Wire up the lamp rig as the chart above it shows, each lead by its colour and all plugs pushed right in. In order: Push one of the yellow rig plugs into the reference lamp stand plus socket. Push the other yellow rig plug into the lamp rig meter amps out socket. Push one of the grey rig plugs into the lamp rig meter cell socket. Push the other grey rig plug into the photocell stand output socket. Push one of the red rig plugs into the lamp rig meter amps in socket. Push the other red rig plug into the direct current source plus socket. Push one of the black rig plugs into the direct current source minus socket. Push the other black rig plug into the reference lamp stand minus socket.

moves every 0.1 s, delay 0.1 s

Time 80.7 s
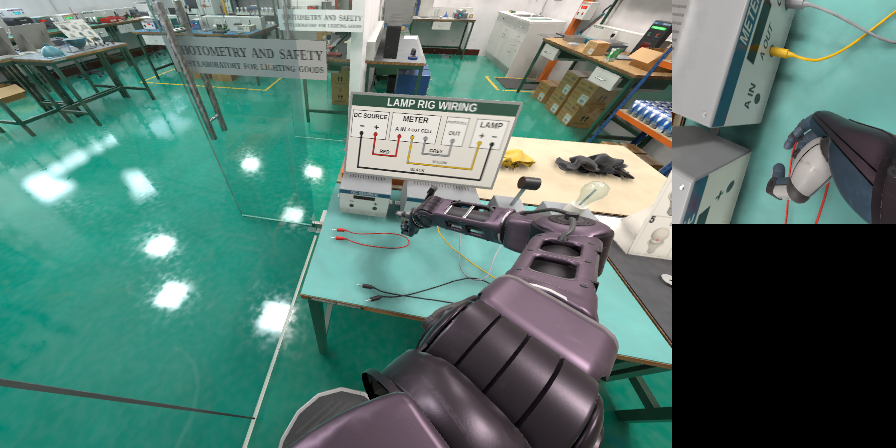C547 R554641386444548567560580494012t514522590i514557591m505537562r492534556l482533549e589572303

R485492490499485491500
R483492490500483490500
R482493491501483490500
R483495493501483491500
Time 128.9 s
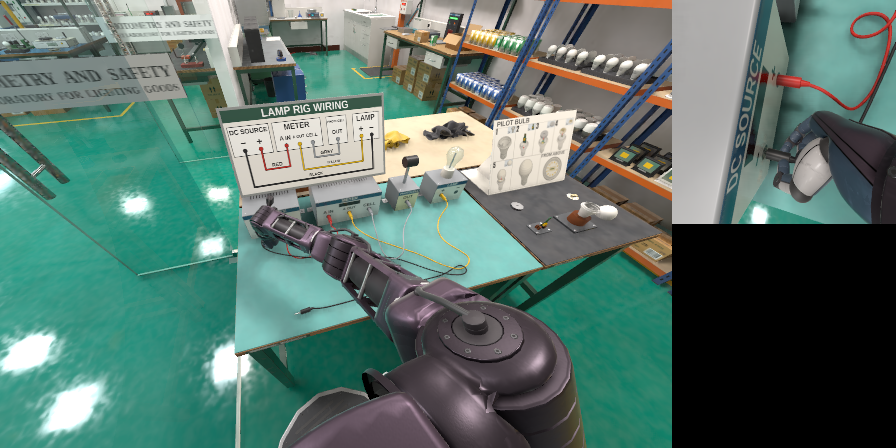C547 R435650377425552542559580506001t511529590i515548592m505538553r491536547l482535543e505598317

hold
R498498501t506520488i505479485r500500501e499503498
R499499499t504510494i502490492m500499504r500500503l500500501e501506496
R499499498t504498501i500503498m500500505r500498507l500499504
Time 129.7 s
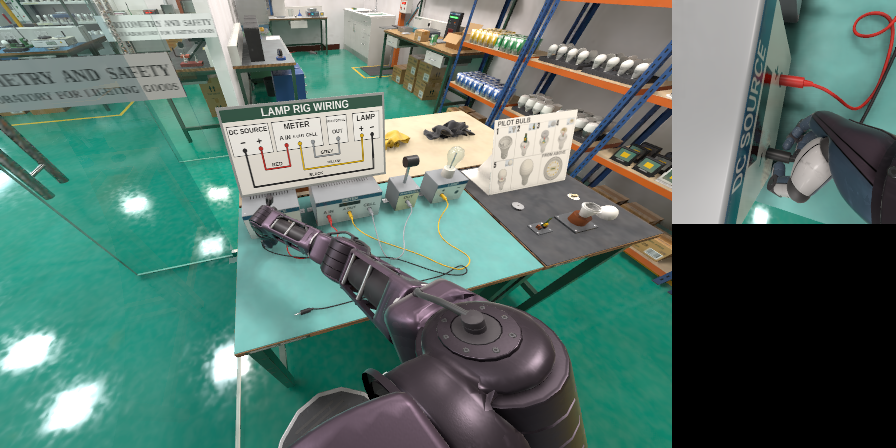C547 R435650377425552542559580507011t515523591i515557591m505536560r492534553l482533549e505599315

R513489487t499500500m500500502l500500502
R522484476m500500501r500500501
R524482469e538521492
R518487476l500500499e525516491
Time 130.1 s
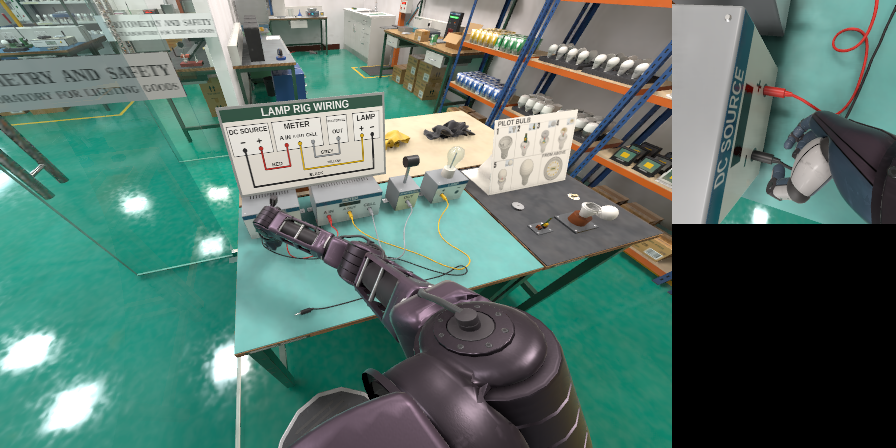C547 R441645371426552542559580507013t514522591i514558591m505536563r492534555l482532552e514603315

hold
hold
R499500499
hold
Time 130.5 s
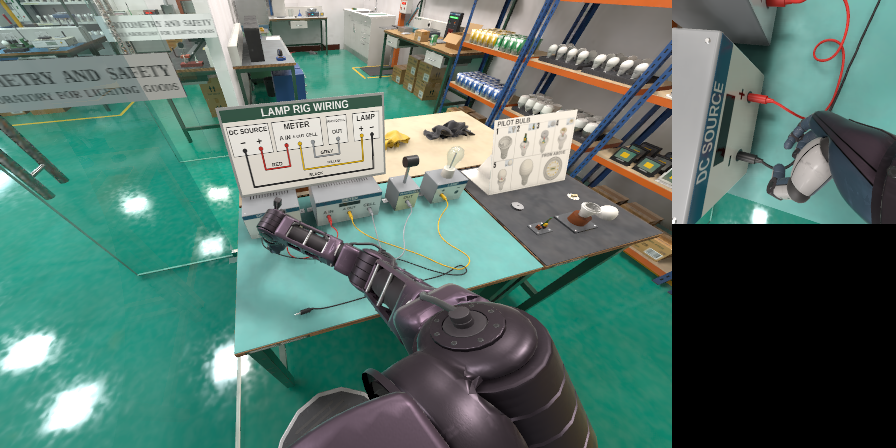C547 R444643367425552542559580507012t514522591i514557591m505536563r492534555l482532551e520607313

hold
R503497495501496498500
R507494491501492496500
R510492488502487494500
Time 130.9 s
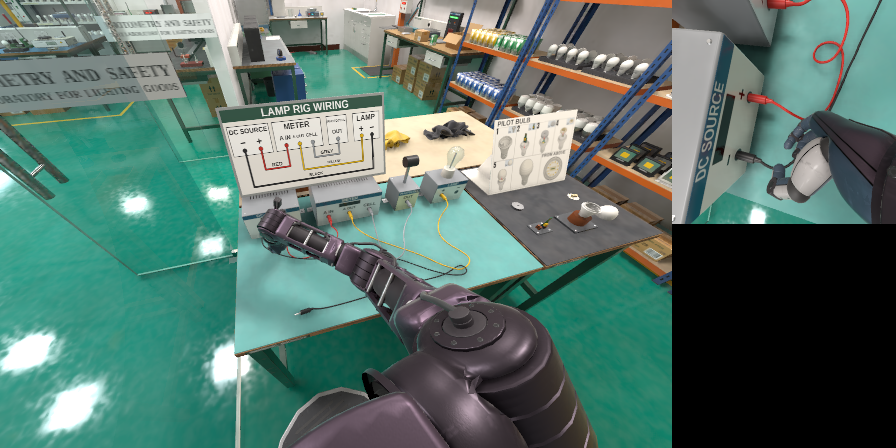C547 R445643365425553540560579509012t514522591i514557591m505536563r492534555l482532551e520607313

R513491486502484492500e523488514
R513491484503483491500e526480519
R515492484503483491500e526478518
R514494483503483492500e523482513
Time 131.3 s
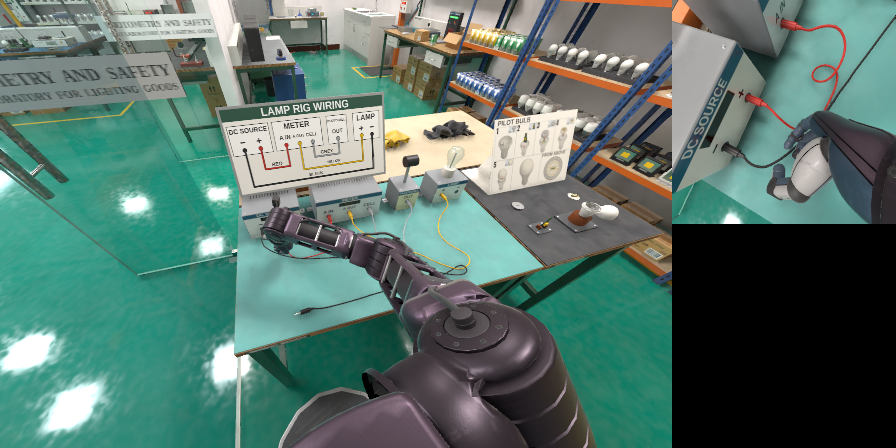C547 R450639360424559526565572525012t514522591i514557591m505536563r492534555l482532551e528603317

R514494483504482492500e522484510
R514496483504482492500e520487507
R514496483505482492500e519488506
R513498483505483493500e519487506
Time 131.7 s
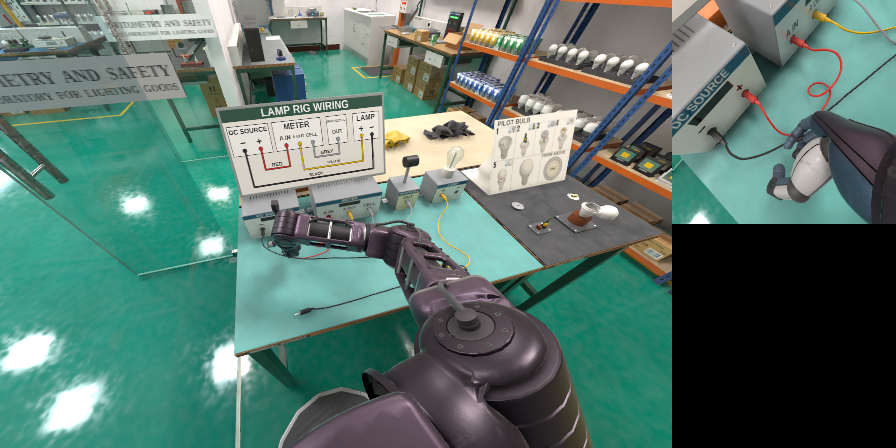C547 R456638353426567512564563544012t514522591i514557591m505536563r492534555l482532551e537597322

R513499483506483494500e518485506
R514500484506483494500e518487504
R514500483507483494500
R514500483507483494500
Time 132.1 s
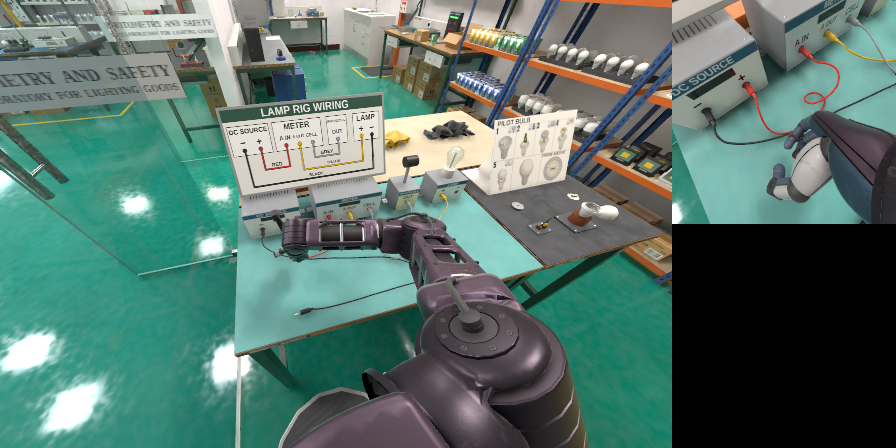C547 R462638346431572501557553563012t514522591i514557591m505536563r492534555l482532551e544592323

R513501482507482495500
R513502483507482495500
R513502483508483496500
R514502483508483496500
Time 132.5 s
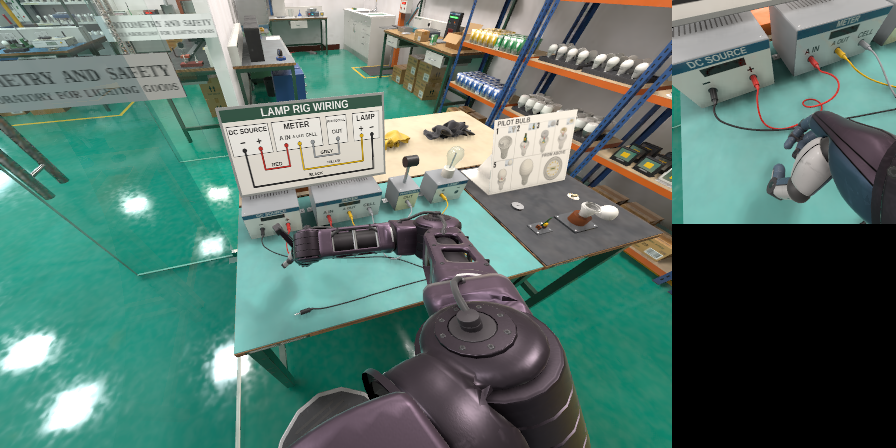C547 R467639340437577493543542580012t514522591i514557591m505536563r492534555l482532551e551590323

R513502483509483497500
R513503483509483498500
R513505482508483498500
R514505482508483498500
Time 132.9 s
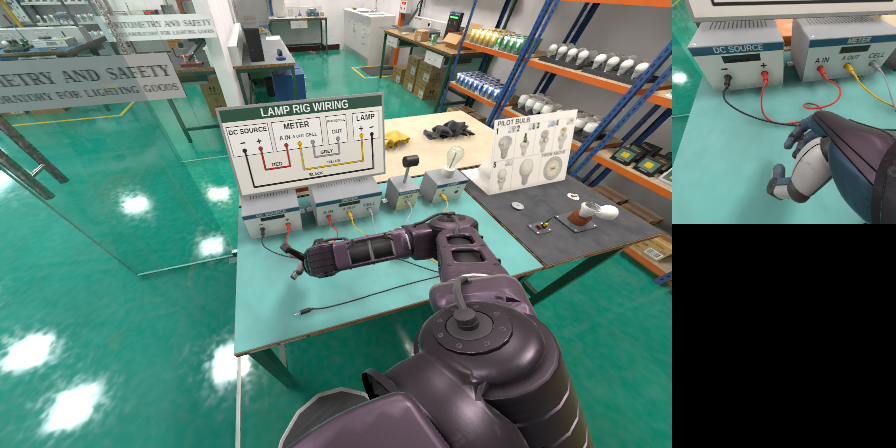C547 R473640333442581489524530592012t514522591i514557591m505536563r492534555l482532551e558588321

R514506482509483499500
R513507483509483500500
R513508483509483500500
R514509483509483500500
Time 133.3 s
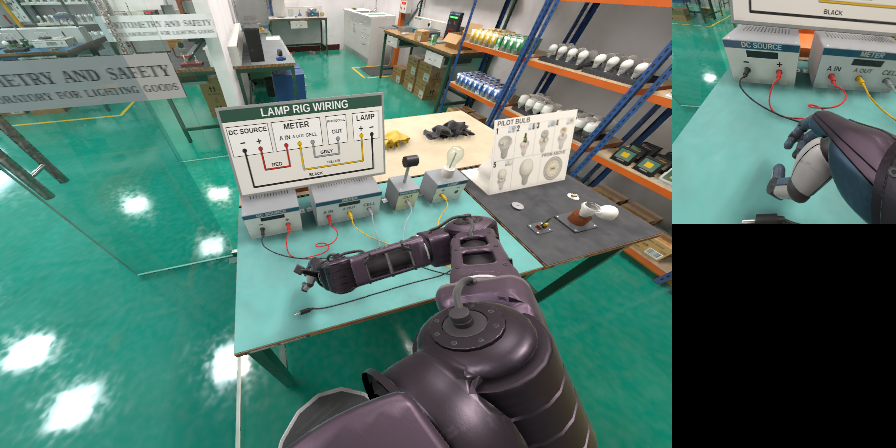C547 R478643326447583485502519598012t514522591i514557591m505536563r492534555l482532551e565587318

R514510483509483501500
R514512483509482502500
R513512484508483502500
R511511486507486502500
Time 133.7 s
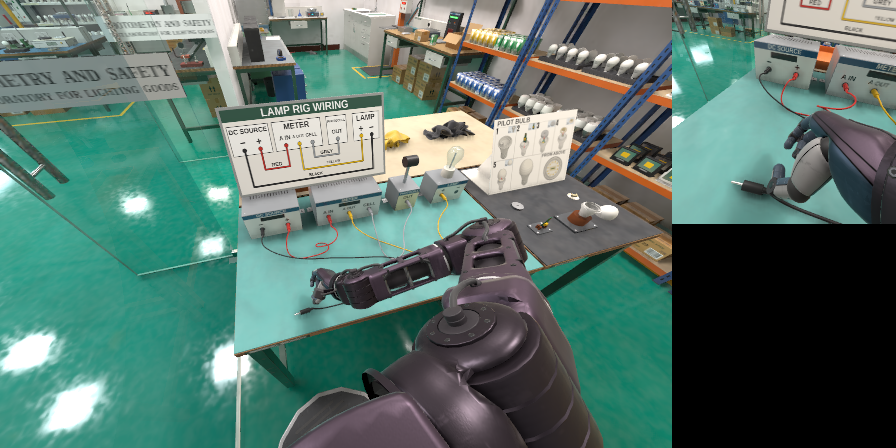C547 R484647320449584483478506597012t514522591i514557591m505536563r492534555l482532551e573585314

R508509489505490502500
R504505494502494501500
hold
R499500499500500500500
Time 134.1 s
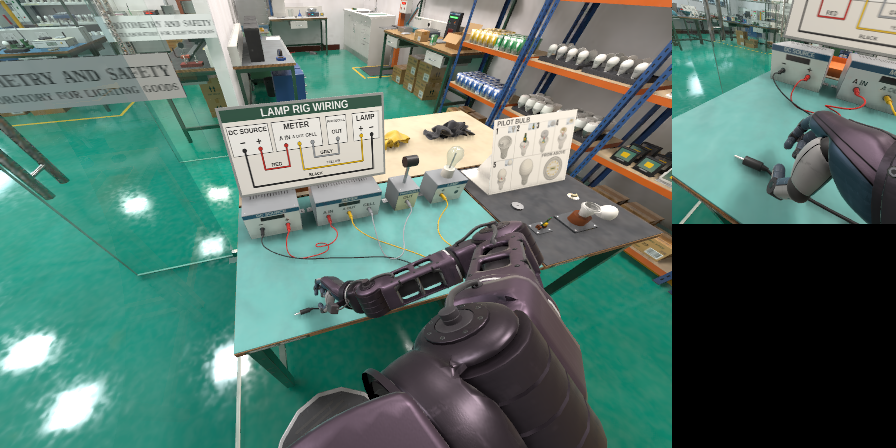C547 R487650316450584482466500594012t514522591i514557591m505536563r492534555l482532551e577584311

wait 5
R499500500
hold
R499500500
R499500500
hold
hold
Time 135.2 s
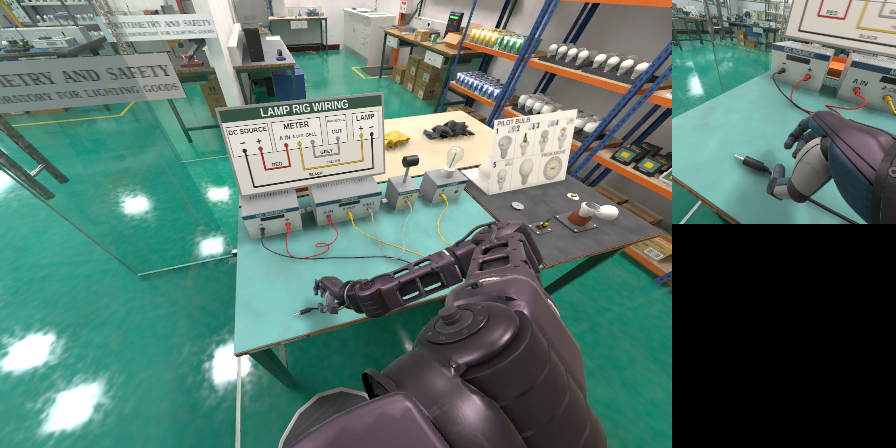C547 R487650316449584482466500594012t514522591i514557591m505536563r492534555l482532551e577584311

R490507497
R482515494500500501500
R480521493
R484523494500500501500e484520499
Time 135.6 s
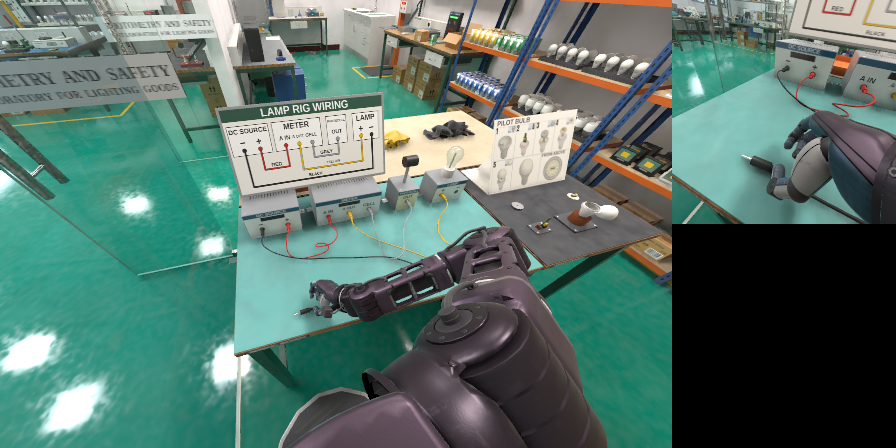C547 R483654315449584482466500594012t514522591i514557591m505536563r492534555l482532551e574588311

R490519496
R495513498
hold
hold
